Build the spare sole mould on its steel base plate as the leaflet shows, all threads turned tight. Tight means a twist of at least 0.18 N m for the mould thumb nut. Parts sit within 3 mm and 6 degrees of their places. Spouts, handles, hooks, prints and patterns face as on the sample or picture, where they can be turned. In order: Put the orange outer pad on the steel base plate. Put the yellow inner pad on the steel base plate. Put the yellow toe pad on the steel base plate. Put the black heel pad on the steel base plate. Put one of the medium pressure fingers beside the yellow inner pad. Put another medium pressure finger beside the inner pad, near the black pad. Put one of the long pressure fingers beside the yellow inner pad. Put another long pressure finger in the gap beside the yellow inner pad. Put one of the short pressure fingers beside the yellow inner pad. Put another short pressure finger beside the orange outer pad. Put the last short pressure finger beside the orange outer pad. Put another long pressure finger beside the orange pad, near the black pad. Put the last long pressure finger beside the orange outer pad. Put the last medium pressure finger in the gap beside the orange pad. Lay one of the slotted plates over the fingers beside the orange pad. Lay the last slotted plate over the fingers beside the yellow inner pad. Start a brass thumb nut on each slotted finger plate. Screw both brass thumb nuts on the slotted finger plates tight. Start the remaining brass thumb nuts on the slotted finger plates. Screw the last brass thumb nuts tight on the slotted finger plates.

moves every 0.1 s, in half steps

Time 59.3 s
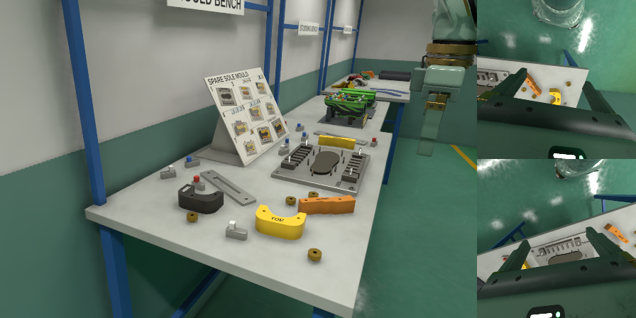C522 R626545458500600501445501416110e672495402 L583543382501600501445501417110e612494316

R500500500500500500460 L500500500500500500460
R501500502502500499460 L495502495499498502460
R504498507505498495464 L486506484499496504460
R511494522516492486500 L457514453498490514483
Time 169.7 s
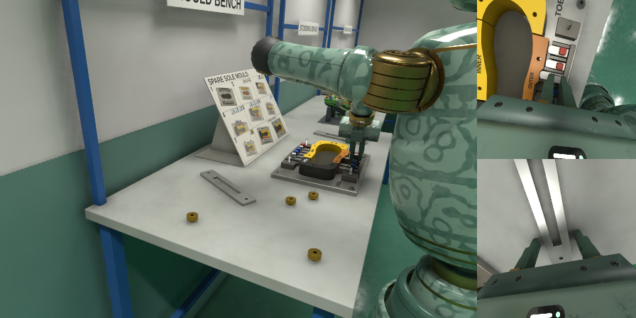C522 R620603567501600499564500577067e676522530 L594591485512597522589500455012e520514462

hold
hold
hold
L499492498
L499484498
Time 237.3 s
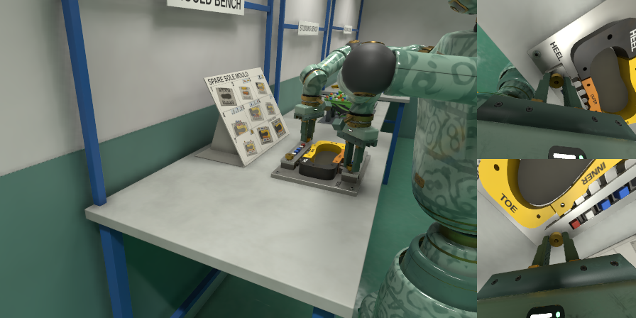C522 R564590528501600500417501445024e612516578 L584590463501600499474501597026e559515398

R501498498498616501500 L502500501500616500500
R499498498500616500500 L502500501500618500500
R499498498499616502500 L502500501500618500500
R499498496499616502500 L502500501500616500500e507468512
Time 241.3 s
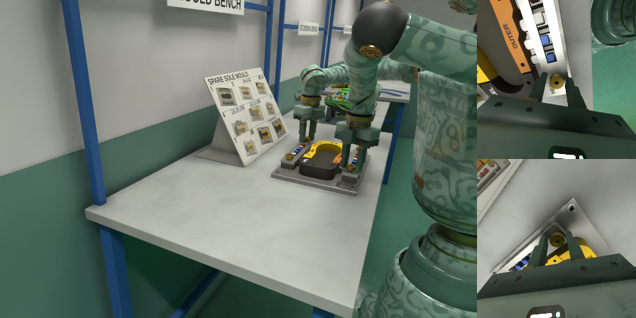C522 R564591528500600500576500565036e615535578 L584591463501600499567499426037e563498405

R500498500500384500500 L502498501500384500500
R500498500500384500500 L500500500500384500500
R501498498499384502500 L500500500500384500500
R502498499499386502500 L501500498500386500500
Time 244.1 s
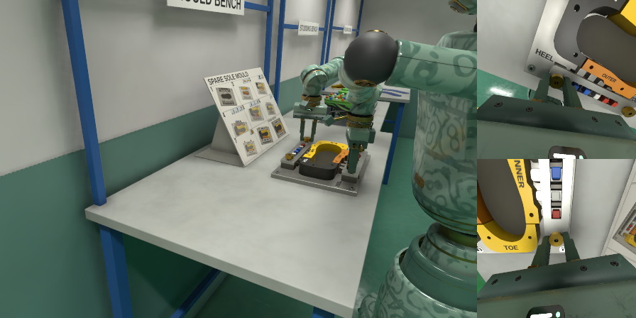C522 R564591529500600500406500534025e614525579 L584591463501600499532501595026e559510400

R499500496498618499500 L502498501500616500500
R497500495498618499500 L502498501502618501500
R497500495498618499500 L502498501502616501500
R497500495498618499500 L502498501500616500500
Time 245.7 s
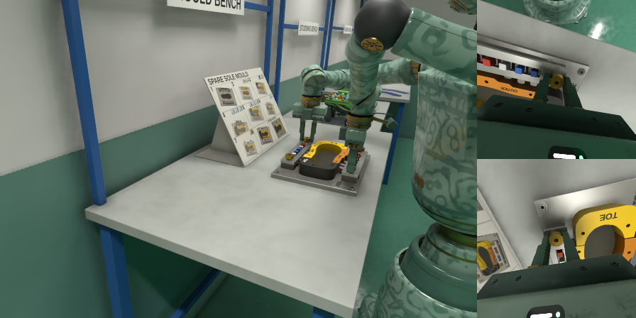C522 R564591528500600500586500448025e616541577 L583591463500600499450499414026e564495407

R500500500500618500500 L502500501500616500500
R500502500500616500500 L502500501500614500500
R501502498500604500500 L502500501500604500500
R502500499500586500500e505546483 L502500501500586500500
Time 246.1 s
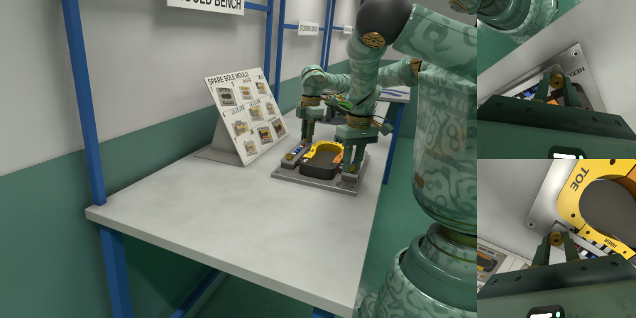C522 R564591528500600500525500403025e616546576 L583591463500600499404500473026e565493408

R502502499498552499500 L502500501500552500500
R502502499498522499500 L502500501500520500500
hold
hold
R500500500500500500500 L500500500500500500500
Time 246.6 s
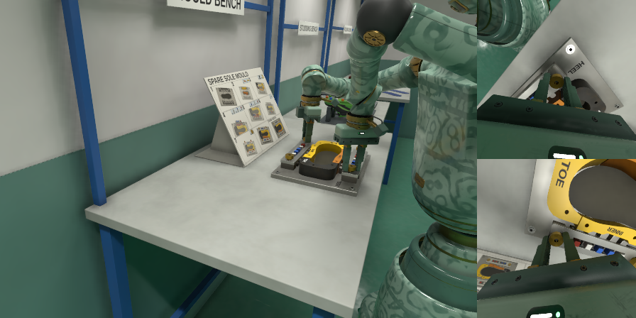C522 R564591528500600500509500400025e617551574 L583591463500600499401500489026e565493408

hold
hold
hold
L500500500500500500500
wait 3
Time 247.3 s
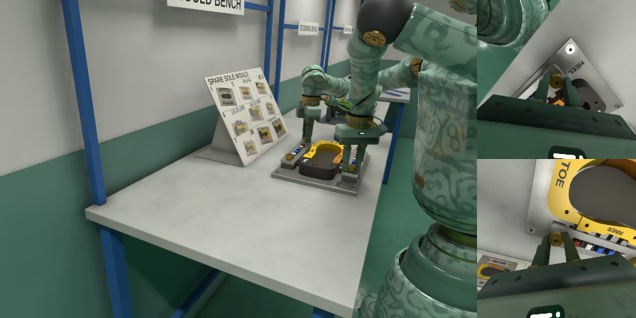C522 R564591528500600501509500400025e617551574 L583591463500600499401500489026e565493408

R500500500500496500511 L500500500500496500510
R501500498498476499500 L502500501500476500500
R502500499498452499500 L502498501500450500500
R502498499500422500500 L502498499500420500500
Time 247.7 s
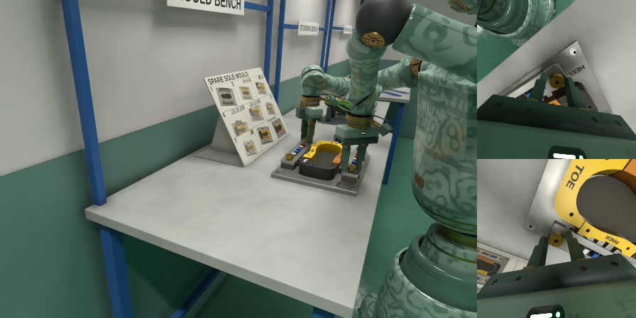C522 R564591528501600500532500405036e617550574 L583591463500600499406500465036e565493408

R502498499499398502500 L502498499500398500500
R501498498499386502500 L502500501500388500500
R500498500500384500500 L502500501500384500500
R500498500500384500500 L500500500500384500500
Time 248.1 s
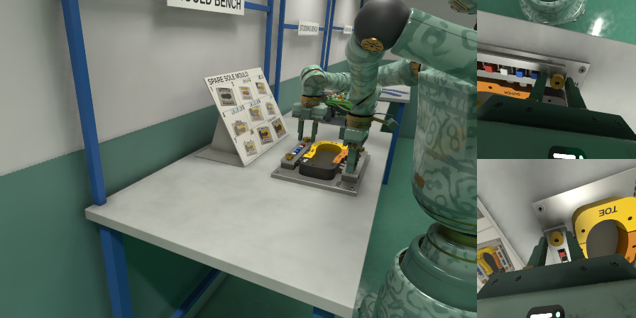C522 R564591528500600500586499449036e616544576 L584591463500600499451499413036e564495407

R502500501500386500500 L501498498500384500500
R502498499499384502500 L500498500500384500500
R501498498499384502500 L502498501500384500500
R500498500499384502500 L502500501500384500500e495510495
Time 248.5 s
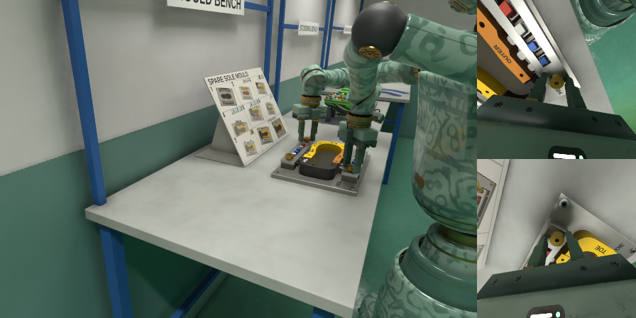C522 R564591528500600500592500539036e616539578 L584591463501600499541499409036e563498405

R500500500502386501500 L501500498500384500500
R502500501502386501500 L500500500500386500500
R502498499500384500500 L500500500500384500500
R500498500499384502500 L500500500500384500500
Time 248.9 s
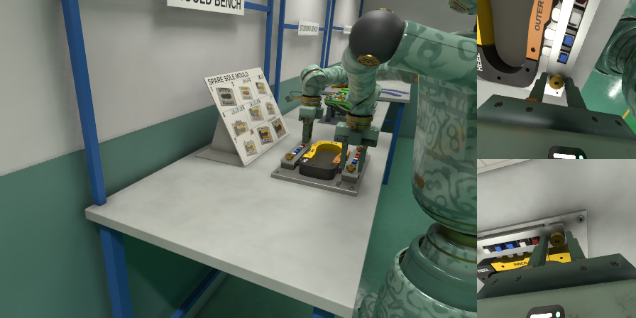C522 R564591528501600500533500594036e615535578 L584591463501600499595499469036e562501404

R500498500499384502500 L501498498500384500500
R500498500500386500500 L502498499499386502500
R502498501500384500500 L502500499499384502500
R500500500500384500500 L500500500500384500500
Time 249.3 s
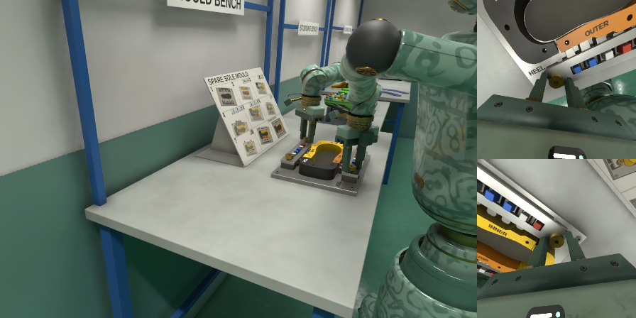C522 R564591528500600500453500588036e615531579 L584591463501600499587500549036e560505402

R502500499500384500500 L500500500500384500500
R501498498500384500500 L500500500500384500500e496518493
R502498501500386500500 L500498500500384500500
R500498500499386502500 L502498501500386500500
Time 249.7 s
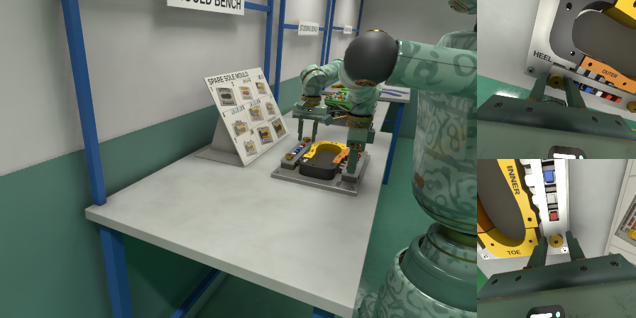C522 R564591528501600500403501524036e614528579 L584591463501600499522501598036e559510400

R500500500500386500500 L501500498500386500500
R500498500500384500500 L501500498500384500500
R500498500500384500500 L500500500500384500500
R502498501500384500500 L502500501498384499500
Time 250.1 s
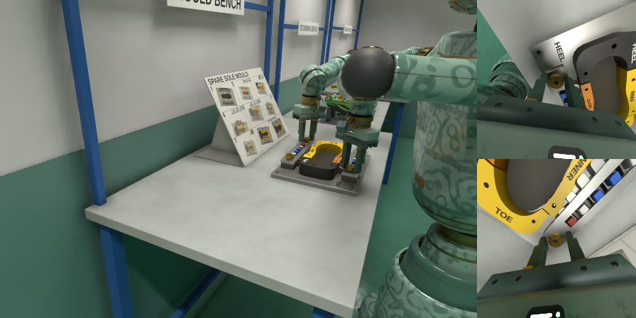C522 R564591528501600500411500454036e613524579 L584591463501600499452501587036e558516398

R502500501500388500500 L502500501498388499500
R501500498500408500500 L501500498500408500500
R501498498500436500464 L501498498500436500464
R500498500500486500500 L500498500500486500500
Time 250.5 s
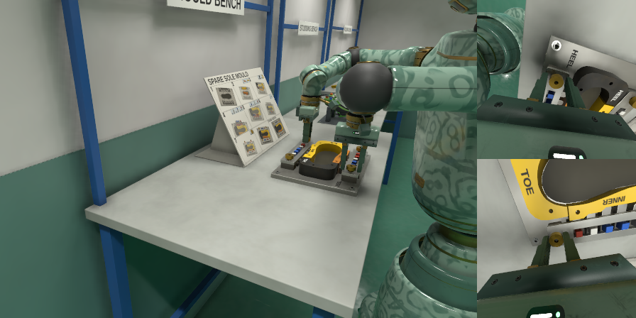C522 R564591528501600500460500408026e613522579 L584591463501600499407501537024e558522397

R501498498499534502500 L502500501500536500500
R501498498499578502500 L502500501500578500500
R501498498500604500500 L502500501500604500500
R501498498500616500500 L502500501502614501500e503460511
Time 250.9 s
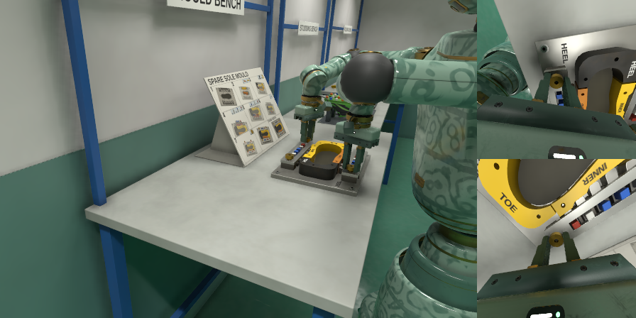C522 R564591528501600500417501444026e613524579 L584591463501600499442502582024e558518398

R499498496500618500500 L502500501502618501500
R499498496500618500500 L502500501502618501500
R499498496500618500500 L502500501502616501500
R499498496500618500500 L502500501502616501500
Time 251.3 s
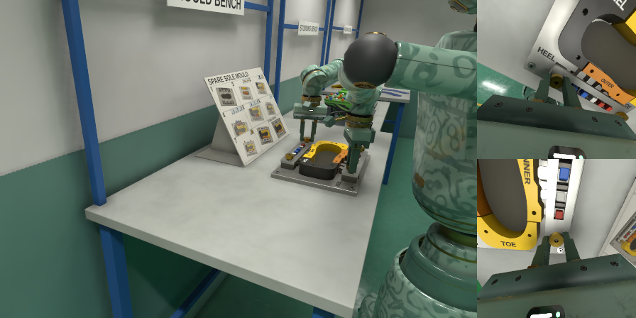C522 R564591528501600500403501524026e614527579 L584591463501600498523501597024e559511400

R499500496498618499500 L502500501502616501500
R499500496498618501500 L502500501502616501500
R497500497499618502500 L502500501502616501500
R497500497500618500500e499512498 L502500501501616498500
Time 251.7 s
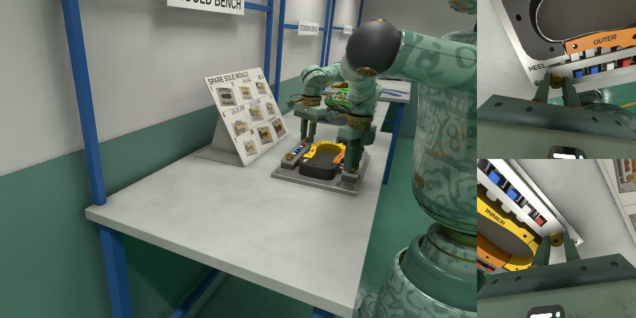C522 R565591528501600500453500588026e615531579 L584591463500600498587501548024e560506402

R497500497500618500500 L502500501501616498500
R497500497499618502500 L502500501501616498500
R497500497499618502500 L502500501501616498500
R497500497499618502500 L502500501501616498500
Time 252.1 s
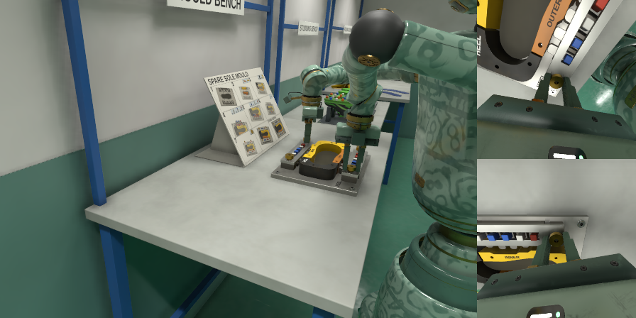C522 R565591528501600500533500594026e615534579 L584591463500600499595500468024e562501404

R497500497499618502500 L502500501501616498500
R497500497500618500500 L502500501501616498500
R497500497500618500500 L502500501501616498500
R498500499500618500500 L502500501501616498500
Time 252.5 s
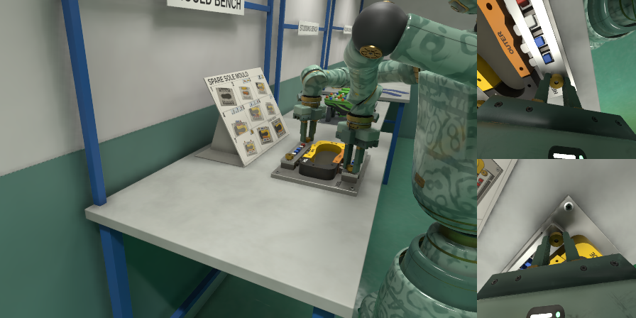C522 R564591528501600500588499548026e616538578 L584591463500600499549499413024e563498405

R498500499500618500500 L502500501500614500500
R498500499500618500500 L502500501500614500500
R498500499500618500500 L502500501500616500500
R499500498500618500500 L502500501500618500500
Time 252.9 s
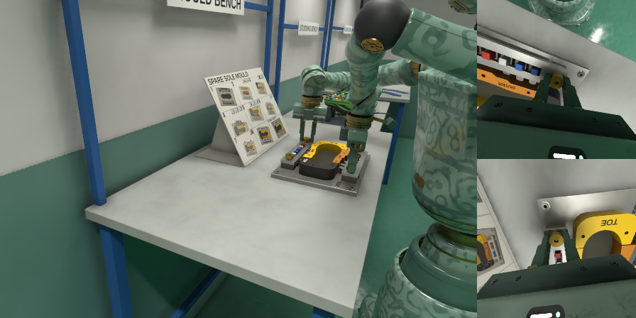C522 R564591528500600500591500458026e616543577 L584591463500600499459500409024e564495406

R499500498498618499500 L502500501500616500500
R501500498498618499500 L502500501500616500500
R501500498498614499500 L502500501500610500500
R501500498498588499500 L502500501500584500500
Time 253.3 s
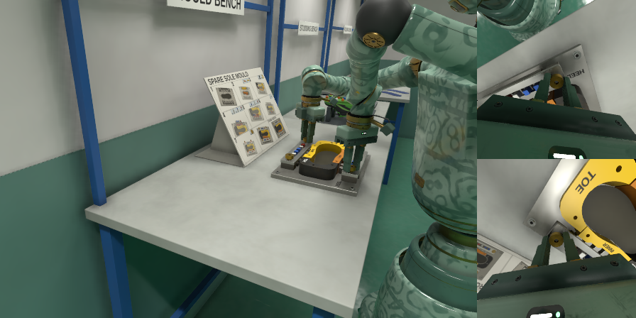C522 R564591528500600500541500409026e617549575 L584591463501600499409500458024e565494407

R501500498498556499500 L502500501500552500500
R501500498498526499500 L502500501500524500500
hold
hold
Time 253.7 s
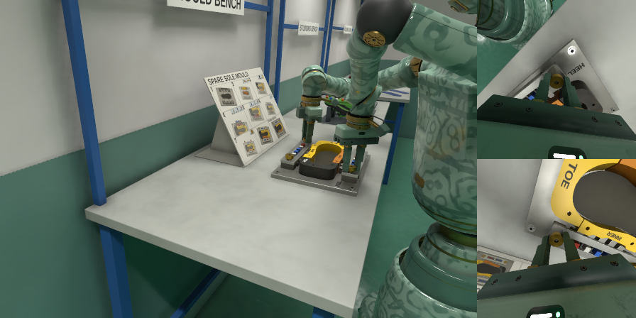C522 R564591528500600500517500401026e617550574 L583591463501600499402501482024e565493408

L500500500500500500500
hold
hold
hold
L500500500500500500500
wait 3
R501500498498498499510 L500500500500496500512
R501500498498478499500 L502500501500476500500
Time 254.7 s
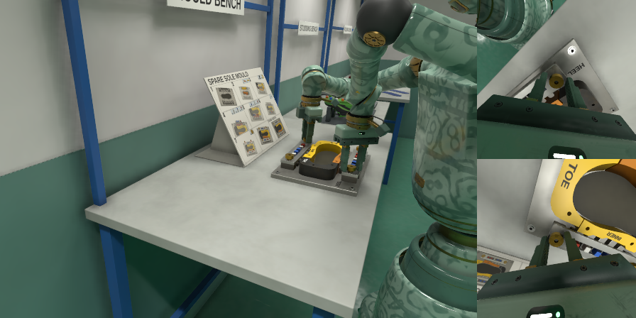C522 R564591528500600500519500402036e617550574 L583591463501600499402501480036e565493408

R501500498498452499500 L502500501500450500500
R500498500500422500500 L504500501500420500500
R502498501499398502500 L502500501500398500500
R502498501499388502500 L500498500500388500500
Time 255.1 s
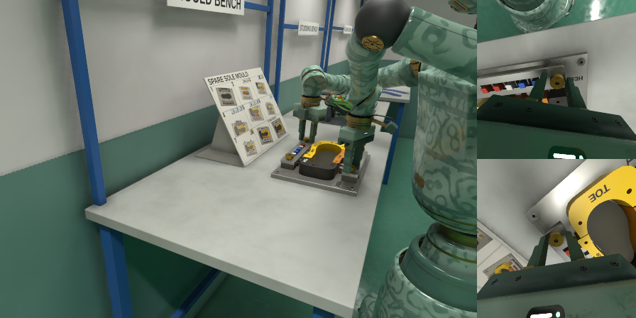C522 R564591528500600500571500430036e617547576 L584592463501600499431500427036e564495407

R502498499500386500500 L500498500500384500500
R501498498500386500500 L502500499500384500500
R500500500500384500500 L501500498500384500500
R500500500499384502500 L500498500500384500500
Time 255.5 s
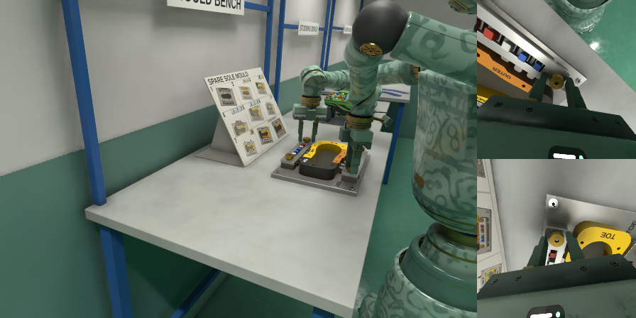C522 R564591528501600500600499505036e616541577 L584591463500600499507499400036e563497406

R500498500499384502500 L500498500500384500500e496506493
R502498501499384502500 L502500501500384500500
R502498501502384501500 L502500499500384500500
R502500499502384501500 L501500498500384500500
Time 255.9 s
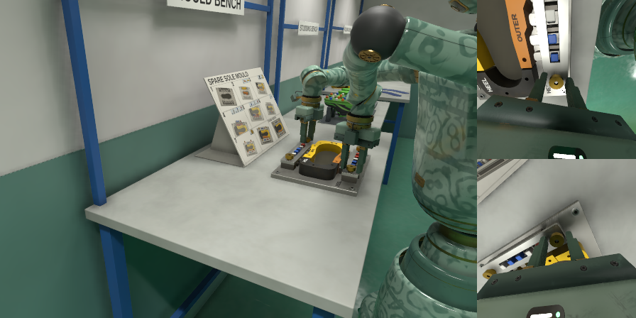C522 R564591528500600500563500577036e616537578 L584591463501600499579499439036e562500405

R501498498500386500500 L500500500500386500500
R500498500500384500500 L500500500500384500500
R500498500499384502500 L502500501500384500500
R500498500499384502500 L502498499500384500500
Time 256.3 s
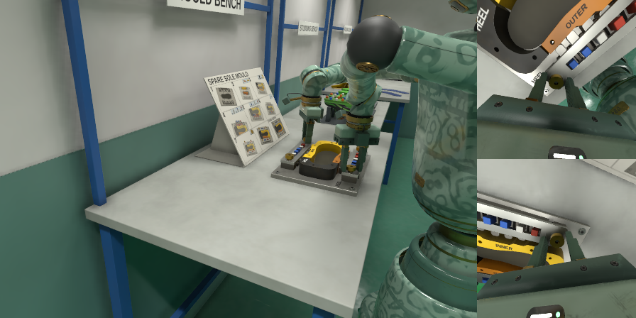C522 R564591528500600500485500599036e615533579 L584592463501600499598499517036e561504403

R500498500500386500500 L501498498500386500500
R500498500500386500500 L501500498500384500500
R500500500500386500500 L500500500500384500500
R502500501500384500500 L500500500500386500500
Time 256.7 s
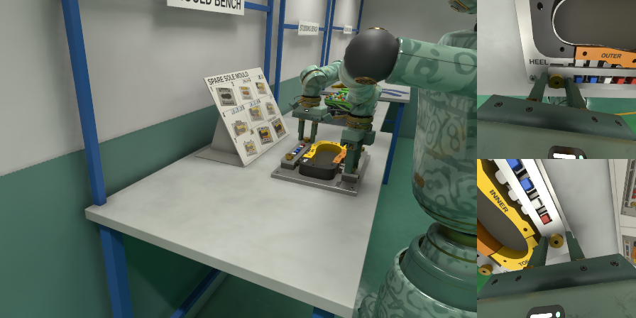C522 R564591528501600500417500556036e614529579 L584591463501600499553500585036e559509400

R502498501500384500500 L500498500500386500500e497520495
R501498498500384500500 L500500500498384499500
R501498498499386502500 L502500501498384499500
R500500500500384500500 L502500501500384500500
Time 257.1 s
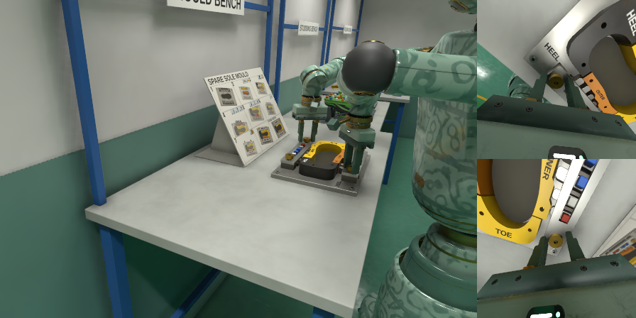C522 R564591528500600500403500476036e614526579 L584592463501600499473501596036e559514399

R502498501500386500500 L501498498499386502500
R502498501500384500500 L501500498499384502500
R500498500500388500500 L500500500500388500500
R500500500500408500500 L500500500500408500500
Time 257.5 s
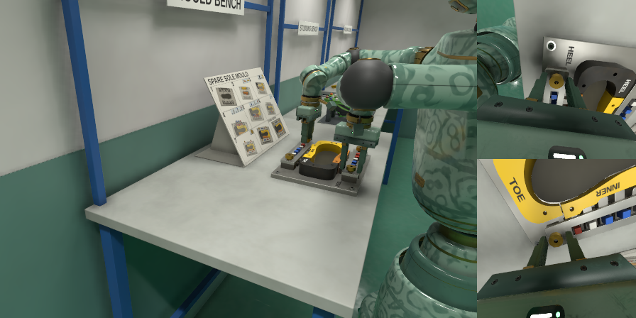C522 R564591528501600500443500418036e613523579 L584591463501600499417501555036e558521397

R500500500500436500464 L500500500500436500464
R502498499500486500500 L502498501500486500500
R502498499500536500500 L502498501500536500500
R501498498500578500500 L502498501500578500500
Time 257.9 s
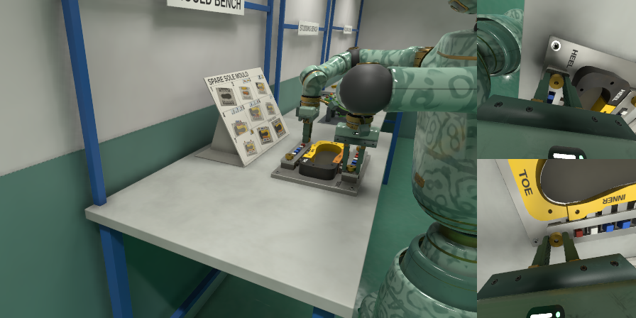C522 R564591528501600500450500413024e613522579 L584592463501600499412501548025e558523397

R501498498500604500500 L502498501500606500500
R501498498500614500500 L502498501500614500500e501460511
R501498498500618500500 L502498501500616500500
R499498496500618500500 L502498501500616500500
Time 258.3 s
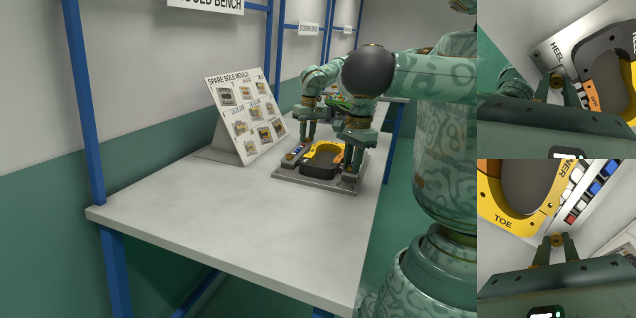C522 R564591528501600500403500476024e614525579 L584592463501600499474501597025e558516399

R499498496500620500500 L502498501500618500500
R499498496500618500500 L502498501500616500500
R499498496500618500500 L502498501500616500500
R499498496500618500500 L502498501500616500500
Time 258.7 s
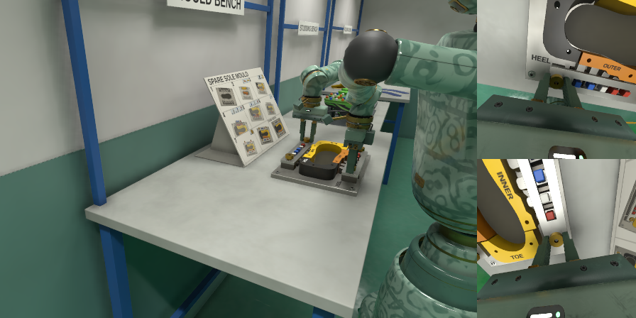C522 R564591528500600500417500556024e615529579 L584592463500600499554501584025e559510401

R499498496500618500500e501512498 L502498501500618500500
R497498497498618499500 L502498501500616500500
R497498497498618499500 L502498501500616500500
R497498497498618499500 L502498501501616498500
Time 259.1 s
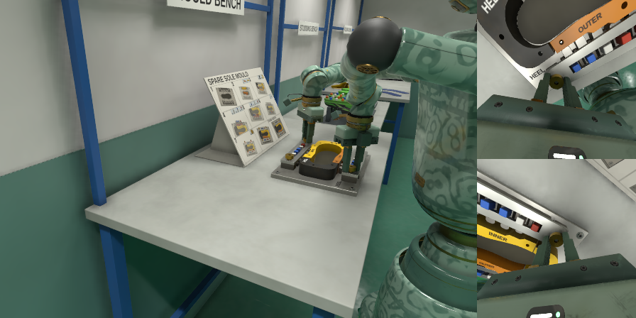C522 R565591528501600500485500599024e615532579 L584592463500600499599500516025e561505403

R497498497498620499500 L502500501501618498500
R497500497498618499500 L502500501500616500500
R497500497500618500500 L502500501500614500500
R497500497500620500500 L502500501501616498500
